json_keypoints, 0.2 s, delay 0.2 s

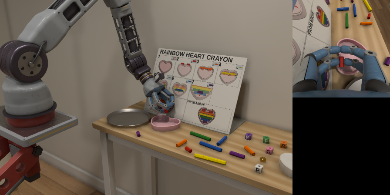R 738 -252 59, -5 -71 -70, -100 7 1, 0, tips 18 -8 130, 18 5 130, -18 13 131, -18 -13 131. Base. Camera -235 -923 535, 73 59 -33, 62 -78 -3
{"arm": {"points": [744.2, -166.4, 143.6, 747.8, -252.2, 59.2, 727.9, -250.9, 59.4], "thumb": [18.4, -8.4, 129.9], "index": [18.4, 4.6, 130.0], "middle": [-18.4, 13.1, 130.6], "ring": [-18.4, -12.7, 130.7]}, "base": [0.0, 0.0, 0.000]}

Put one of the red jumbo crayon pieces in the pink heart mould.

{"arm": {"points": [744.0, -165.4, 132.6, 748.3, -252.7, 49.7, 728.3, -251.4, 49.8], "thumb": [18.4, -6.9, 129.5], "index": [18.4, 2.4, 128.6], "middle": [-18.4, 10.2, 129.4], "ring": [-18.4, -9.7, 129.5]}, "base": [0.0, -0.2, 0.000]}
